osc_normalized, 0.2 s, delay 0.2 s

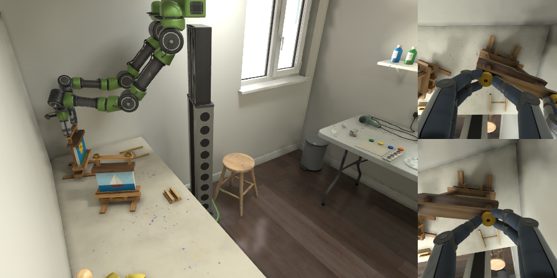R 661 -59 300, 0 0 -100, 14 -99 0, 16, tips 0 -17 145, 12 15 146, -12 16 146. L 669 86 299, 0 0 -100, 18 -98 0, 13, tips 0 15 144, 12 -16 146, -12 -15 145. Base. Camera 284 1533 955, -26 -84 -47, -96 28 1

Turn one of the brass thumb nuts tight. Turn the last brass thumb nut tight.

[0.000, 0.000, 0.000, 0.000, 0.000, 0.000, 0.99, 0.000, 0.000, 0.000, 0.000, 0.000, 0.000, 0.000, 0.000, 0.000, 0.003, 0.001, 0.000, -0.002, 0.006, -0.005, 1.00, 0.000, 0.000, 0.000, 0.000, 0.000, 0.000, 0.000, 0.000, 0.000, 0.000, 0.000, 0.000]
